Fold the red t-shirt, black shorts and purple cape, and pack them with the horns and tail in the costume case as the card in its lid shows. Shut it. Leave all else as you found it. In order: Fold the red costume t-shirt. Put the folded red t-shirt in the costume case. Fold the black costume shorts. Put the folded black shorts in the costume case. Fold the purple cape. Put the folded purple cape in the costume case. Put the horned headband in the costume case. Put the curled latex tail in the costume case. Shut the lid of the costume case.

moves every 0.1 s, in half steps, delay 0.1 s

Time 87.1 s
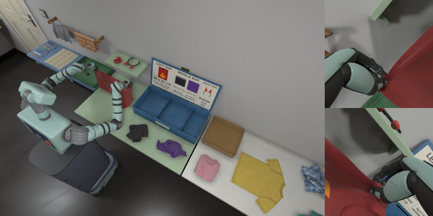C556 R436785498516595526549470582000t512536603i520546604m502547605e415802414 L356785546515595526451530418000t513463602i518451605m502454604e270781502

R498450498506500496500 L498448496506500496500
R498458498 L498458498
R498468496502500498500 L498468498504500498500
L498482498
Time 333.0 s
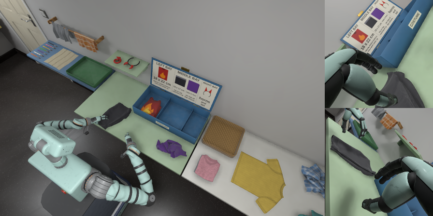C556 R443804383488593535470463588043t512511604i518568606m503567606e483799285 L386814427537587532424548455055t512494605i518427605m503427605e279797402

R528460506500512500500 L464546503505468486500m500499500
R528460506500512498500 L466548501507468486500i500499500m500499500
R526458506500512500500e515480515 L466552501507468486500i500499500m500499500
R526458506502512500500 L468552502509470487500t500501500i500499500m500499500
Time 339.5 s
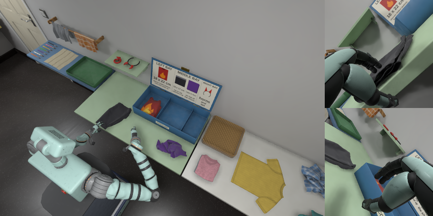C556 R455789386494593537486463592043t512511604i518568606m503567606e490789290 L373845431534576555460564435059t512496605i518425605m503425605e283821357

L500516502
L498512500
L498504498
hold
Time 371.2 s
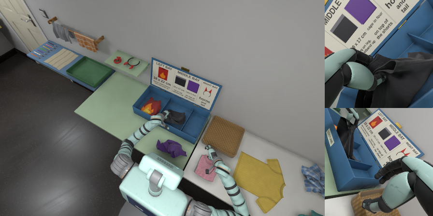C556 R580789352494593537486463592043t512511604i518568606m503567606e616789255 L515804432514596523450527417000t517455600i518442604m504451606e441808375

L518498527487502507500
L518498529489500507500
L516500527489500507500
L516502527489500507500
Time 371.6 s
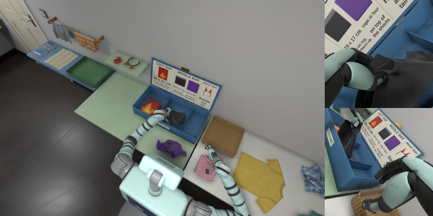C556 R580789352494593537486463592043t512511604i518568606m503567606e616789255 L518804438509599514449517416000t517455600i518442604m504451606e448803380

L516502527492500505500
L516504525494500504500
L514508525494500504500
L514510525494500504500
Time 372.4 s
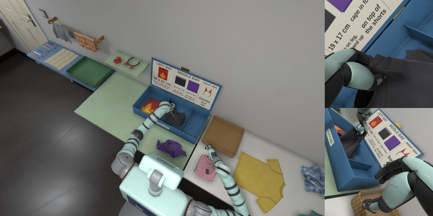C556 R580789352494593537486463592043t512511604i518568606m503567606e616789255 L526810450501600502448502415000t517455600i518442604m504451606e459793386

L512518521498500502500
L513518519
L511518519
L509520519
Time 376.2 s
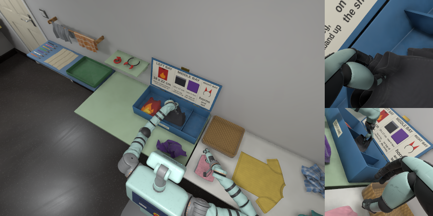C556 R580806352494593536486463592043t512511604i518568606m503567606e626783252 L535829465500600499448499414000t517455600i518442604m504451606e471803395

L503516510
L503516508498500500500
L503518508
L505518508
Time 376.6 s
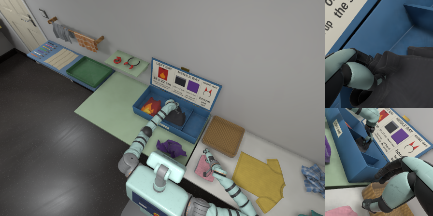C556 R580806352494593536486463592043t512511604i518568606m503567606e626783252 L536833467499600497448497414000t517455600i518442604m504451606e475800395

L504516506
L502512504
L500508502
hold
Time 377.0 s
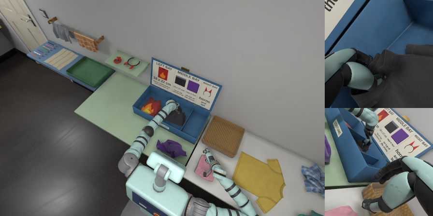C556 R580806352494593536486463592043t512511604i518568606m503567606e626783252 L538837469498600497448496415000t517455600i518442604m504451606e478798395

L498498498
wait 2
L496498498
Lt500483490i499513496m500513494
L498498498502498498500t499488494i499509498m500511495
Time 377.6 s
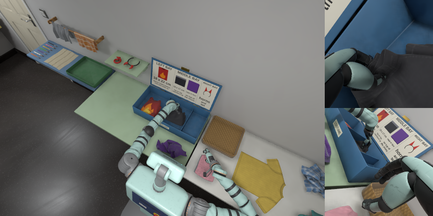C556 R580806352494593536486463592043t512511604i518568606m503567606e626783252 L538838470499600497448496414000t517455600i518442605m503451606e478798395

L498496498504500498500t498490495i499508498m500510496
L498496500506500498500t498497498i499507499m501506497
L498496500506500496500t497509502i500508500m501501498
L498498500508500495500t496522504i500502500m501492499
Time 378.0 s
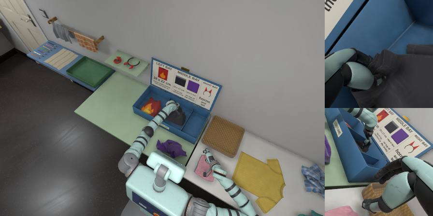C556 R580806352494593536486463592043t512511604i518568606m503567606e626783252 L538838470500600500449500414000t516455601i517442605m503452606e477799395

L500496502508500495500t496518504i500507500m501496500
L500496504508500495500t496521502i500499500m500491500
L500498502508500495500t498509501i500501500m500497500
L502496502508500495500t500508500i500494500m500493500
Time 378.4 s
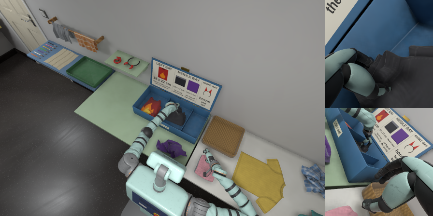C556 R580806352494593536486463592043t512511604i518568606m503567606e626783252 L539838471504600506449507414019t513477605i517445605m504445605e475802395

L502496504506500494500t501500500i500498500m500499500
L502498504506500494500t501504500i500493500m500494500
L502498504508500495500t500501500i500498500m500499500
L502498504508500495500t500506500i500493500m500494500
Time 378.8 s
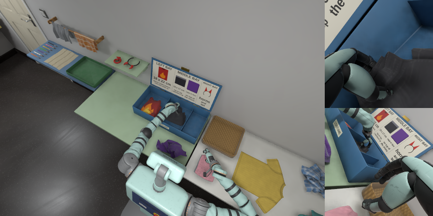C556 R580806352494593536486463592043t512511604i518568606m503567606e626783252 L540838473507599512449514415029t513481605i518440605m503440605e474804394

L502496506508500497500t500501500i500499500m500499500
L502496506506500496500t500504500i500496500m500496500
L502496502504500496500
hold
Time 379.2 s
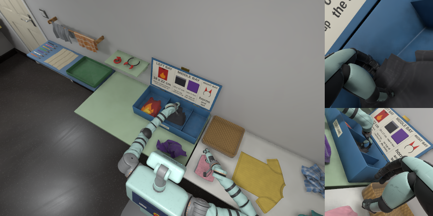C556 R580806352494593536486463592043t512511604i518568606m503567606e626783252 L541838475510598517450520416036t513485605i518436606m503436605e473804394

hold
hold
L498492500502500498500
L498484500
L498474500504500498500
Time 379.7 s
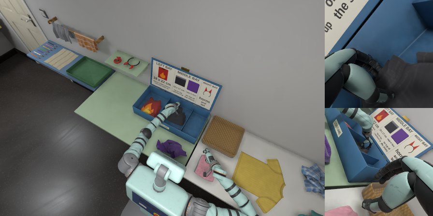C556 R580806352494593536486463592043t512511604i518568606m503567606e626783252 L541837475511598519450522416039t513486605i518435606m503435605e473805394

L498464500504500496500
L496456496
L495450492
L489442485
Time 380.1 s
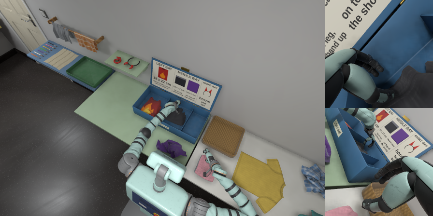C556 R580806352494593536486463592043t512511604i518568606m503567606e626783252 L541828475513597521450524417039t513486605i518435606m503435605e471804395

L484436477
L480438468
L477440464
L473444464
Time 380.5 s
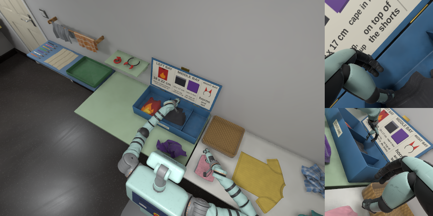C556 R580806352494593536486463592043t512511604i518568606m503567606e626783252 L538816469513597521450524417039t513486605i518435606m503435605e468805395

L465450461500500500500t500501500i500499500m500499500
L453454458e464510501
L443456456t500502500m500499500
L431460451i500499500m500499500
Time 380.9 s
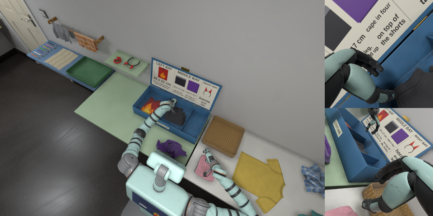C556 R580806352494593536486463592043t512511604i518568606m503567606e626783252 L527805459513597521450525417040t513487605i518434605m503434605e459808395

L428464448t500502500i500498500m500498500
L437470457
L452480468
L473490482
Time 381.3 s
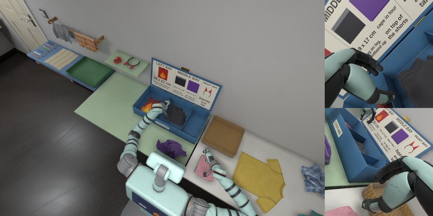C556 R580806352494593536486463592043t512511604i518568606m503567606e626784252 L514799450513597521450525417044t512489605i518433605m503432605e450811394

hold
hold
hold
hold
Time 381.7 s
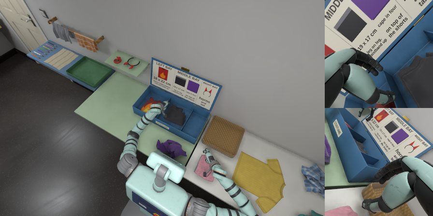C556 R580806352494593536486463592043t512511604i518568606m503567606e626784252 L513799450513597521450524417044t512489605i518432605m503432605e449811394

R498498498
Re498502502 L498498498e498494496
Le496492494
R498498498e494502500 L498498498e497490490
Re494502500 Le497488488
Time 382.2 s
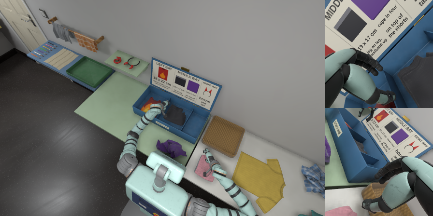C556 R580806352494593537486463592043t512511604i518568606m503567606e625783252 L513798450513597521450524417044t512489605i518432605m503432605e448810393

Re492500497 Le495484486
R498500498e490500497 Le495484484
Re488498495 Le493480481
Re486496495 Le493478481
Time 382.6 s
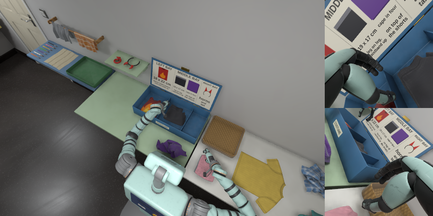C556 R580806352494593537486463592043t512511604i518568606m503567606e624783251 L513799450513597521450524417044t512489605i518432605m503432605e447807390

Re486494495 L498500498e494476479
Re484494495 Le494474479
Re482492495 Le494470479
Re482488495 Le494468479
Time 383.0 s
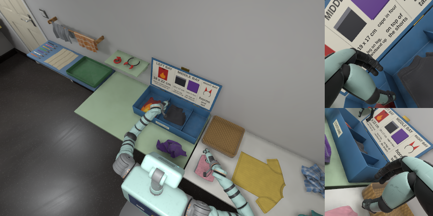C556 R580806352494593537486463592043t512511604i518568606m503567606e621781249 L513799450513597521450524417044t512489605i518432605m503432605e445802386

Re482486495 Le494468479
Re482486495 Le495468482
Re482486495 Le495468482
Re482484495 Le497466482
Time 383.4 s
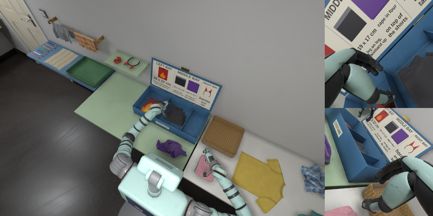C556 R580806352494593537486463592043t512511604i518568606m503567606e617778247 L513799450513597521450524417044t512489605i518432605m503432605e443795381

Re482482495 Le497466482
Re482482497 Le497464484
Re484480497 Le499464486
Re484478497 Le499466486
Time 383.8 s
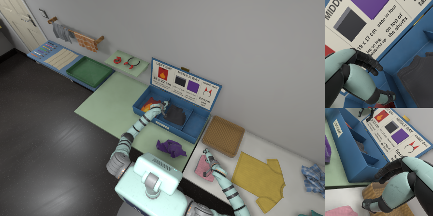C556 R580806352494593537486463592043t512511604i518568606m503567606e613774246 L513799450513597521450524417044t512489605i518432605m503432605e442788377

Re484480499 Le501466486
Re484478499 Le501464488
Re484478499 L498496498e501464488
Re486476499 L498496498e503464488
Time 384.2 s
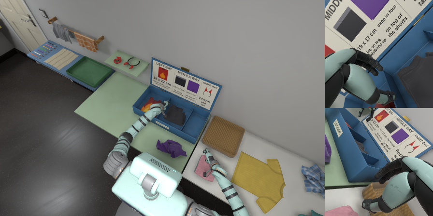C556 R580806352494593537486463592043t512511604i518568606m503567606e609769245 L513799450513597521450524417044t512489605i518432605m503432605e442780374

Re486476501 Le503464490
Re486478501 Le505466490
R498496500e490482501 Le505472492
Re492484501 L498496498e502478496
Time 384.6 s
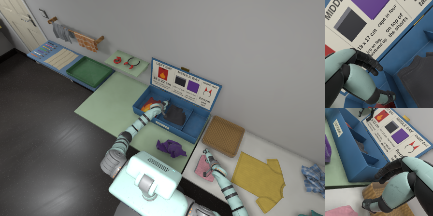C556 R580806352494593537486463592043t512511604i518568606m503567606e606763245 L513799450513597521450524417044t512489605i518432605m503432605e443771371

Re494488502 Le502482496
R498494498
Re498492502 Le504488498
hold
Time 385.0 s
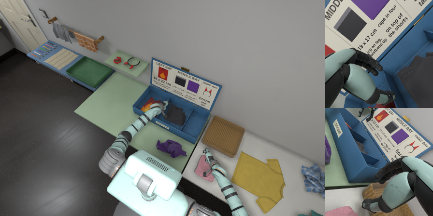C556 R580806352494593537486463592043t512511604i518568606m503567606e605761245 L513799450513597521450524417044t512489605i518432605m503432605e443768370

hold
hold
hold
hold
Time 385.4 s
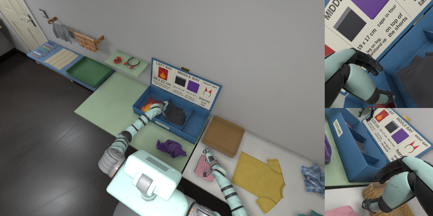C556 R580806352494593536486463592043t512511604i518568606m503567606e604761245 L513799449513597521450524417044t512489605i518432605m503432605e443767370

L498494498500502500500
R496496502500496500500 L491494489500508500500
R494496504498492498500 L482496477500512500500
R490496505494488498500 L470496466498520502500
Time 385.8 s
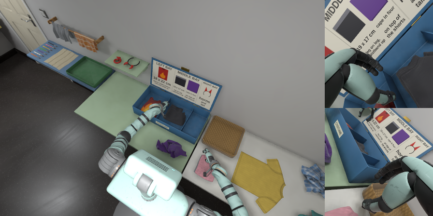C556 R580806352493593536483464592043t512511604i518568606m503567606e606759246 L511799447513597520446524419044t512489605i518432605m503432605e439768369

R489498507492486497500 L463498457496526502500
R489498507492486497500 L461500455496528502500
R487498507492486499500 L463500455496530504500
R485500509494486500500 L467500455496530504500
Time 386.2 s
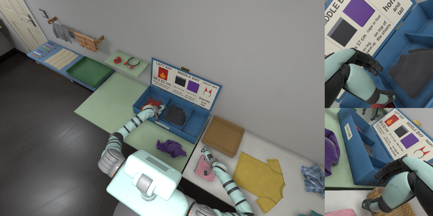C556 R578807354491595530474469591043t512511604i518568606m503567606e609754251 L505799439515598516432521430044t512489605i518432605m503432605e429768368

R487502507494486498500 L471500458498530502500
R487500507492486497500 L473502462498530502500
R487500507492486497500 L475504464496530504500
R485500507494488498500 L476502466496530504500
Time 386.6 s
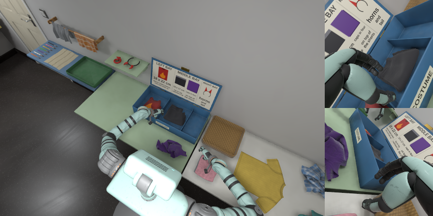C556 R575808356490597524464474589043t512511604i518568606m503567606e612748259 L499800430515598511417519447044t512489605i518432605m503432605e418765366

R485502507494488496500 L478504468498528502500
R485504507494488496500 L482508469498528502500
R485504507494488498500 L484510469498530504500
R485504507494488498500 L484512471498530504500
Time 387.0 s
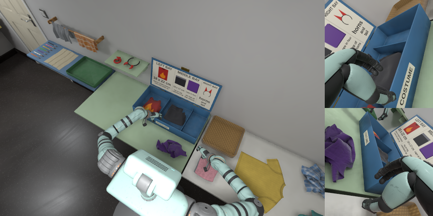C556 R572810357491598519455479587043t512511604i518568606m503567606e613745266 L494802423515599506407516466044t512489605i518432605m503432605e412763366

R485504509494488498500 L484514473498528504500
R483506509494488496500 L486516473498528504500
R483508509494488496500e493490536 L490518473500530504500
R483508509494490498500 L490522475500530504500
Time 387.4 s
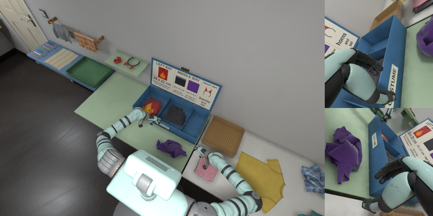C556 R568812360492599514446484583043t512511604i518568606m503567606e613742273 L491807417513599502402513487044t512489605i518432605m503432605e410762366

R481508507494490498500 L492522475500528504500
R483510507494490496500 L494524477500528504500
R483508509496492496500 L496524480500528504500
R485506507496494498500 L497520484500522502500
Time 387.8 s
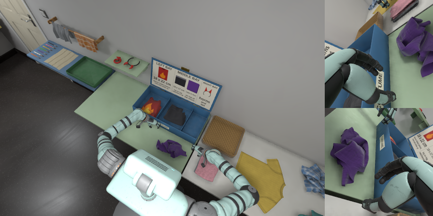C556 R564815362494599509439489579043t512511604i518568606m503567606e610742281 L489813412510600499401510512044t512489605i518432605m503432605e412763366

R490506503496496498500 L499512488500516502500
L501504492
hold
L500496498500500500500
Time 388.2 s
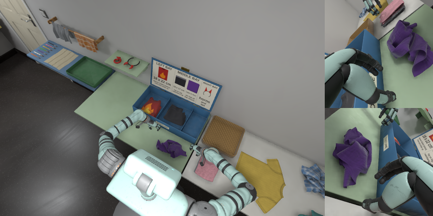C556 R563816363494600507438491578043t512511604i518568606m503567606e609742283 L489816410509600498402509519044t512489605i518432605m503432605e414763366

hold
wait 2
L500498498
L502498498
hold
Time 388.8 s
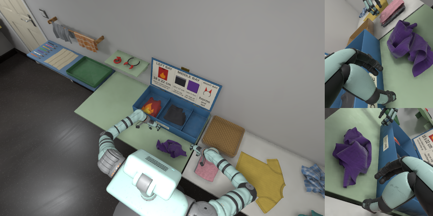C556 R563816363494600507438491578043t512511604i518568606m503567606e609742283 L490816410509600498402509519044t512489605i518432605m503432605e414763366

hold
hold
L505506484500498502500t500499500i500501500m500502500
L512518471502496502500t500497500i500503500m500503500
L519528457502492504500t500495500m500502500
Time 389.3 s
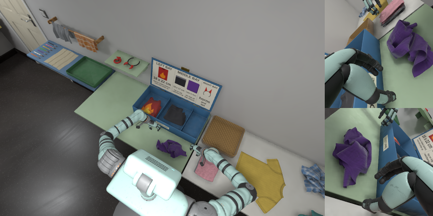C556 R563816363494600507438491578043t512511604i518568606m503567606e609742283 L490817409508600498402509519044t512489605i518432605m503432605e414764366

L522536447502490504500t501487498i500508499m500504499
L522536449502492504500t500496500i500504500m500504500
L519536457500494504500t500494499i500505499m500504499
L514534469500496504500t500503500i500499500m500501500
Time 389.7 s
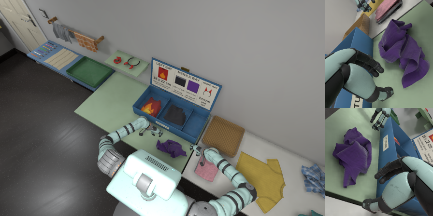C556 R563816363494600507438491578043t512511604i518568606m503567606e609742283 L495824399505600500401505513030t513480604i518439605m503437605e414768361

L509532481i500499500m500501500
L507530488502498502500
L505530492502500504500
L505528492
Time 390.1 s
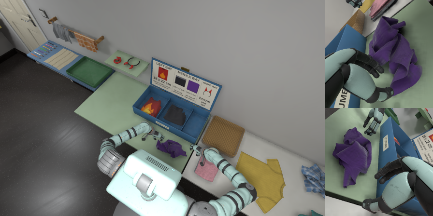C556 R563816363494600507438491578043t512511604i518568606m503567606e609742283 L497832395503600500401503511031t513482604i518439605m503439605e417772358

L504524494500500502500
L502524494
L500522496502500502500
L500516496
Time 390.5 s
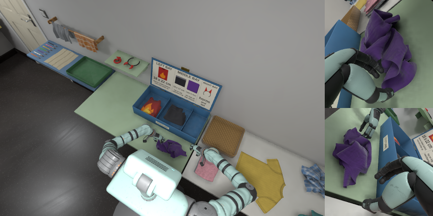C556 R563816363494600507438491578043t512511604i518568606m503567606e609742283 L498839394501600500401501511032t513483604i518438605m503439605e420774357

L500510498
hold
hold
hold
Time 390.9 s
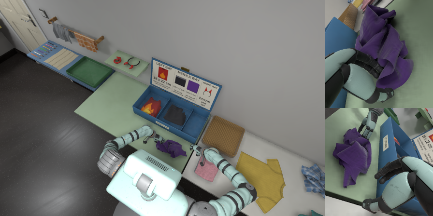C556 R563816363494600507438491578043t512511604i518568606m503567606e609742283 L498842394500600500401500511031t513483604i518439605m503439605e421775356

Lt500499500i500501500
Lt500493499i500504499m500502499
Lt500498500i500501500m500501500
Lt500493499i500504500m500503500
Lt500502501i500500501m500500501
L500498498t500493499i500505500m500502500
Lt500501501i500501500
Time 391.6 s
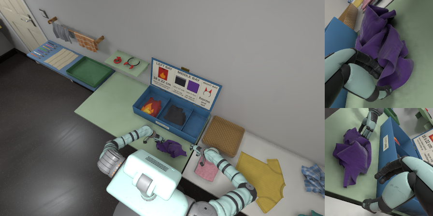C556 R563816363494600507438491578043t512511604i518568606m503567606e609742283 L498842394500600500401500511024t513478604i518442605m503441605e421775356

Lt500494499i500505499m500503499
Lt500501501i500501500m500502500
Lt500499500i500501500m500501500
Lt500493498i500505499m500502500
Lt500501500i500499500m500499500
Lt500495499i500503500m500502500
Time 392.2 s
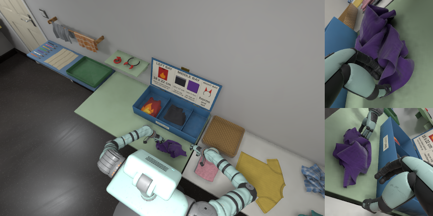C556 R563816363494600507438491578043t512511604i518568606m503567606e609742283 L498842394500600500401500511014t513472603i518447604m504444605e421775356

L498498498t500503502i500499501
Lt500499500i500501500m500501500
Lt501488496i500509497m500505499
Lt500498500i500503500m500504500
hold
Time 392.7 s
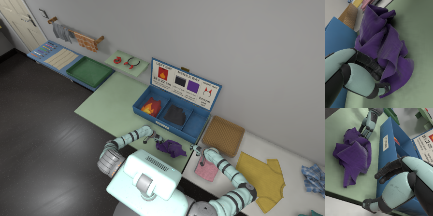C556 R563816363494600507438491578043t512511604i518568606m503567606e609742283 L498842394500600500401500511010t513470603i518449604m504446605e421775356

L500498498t500502501i500499501m500500501
Lt501487495i499509497m500504498
Lt503477489i499515493m500508496
Lt499502502i500500501m500504501
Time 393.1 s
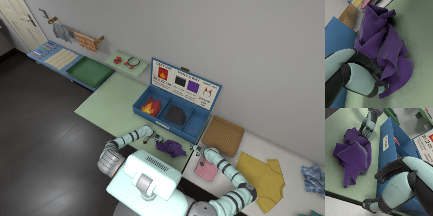C556 R563816363494600507438491578043t512511604i518568606m503567606e609742283 L498842394500600500401500511003t513467603i517453604m504449605e421775356

Lt500499500i500502499m500500501
L500498498498498502500t502487495i500511496m500503499
Lt503478488i499517492m500507496
L500496498500500500500t503482491i499514494m500506497
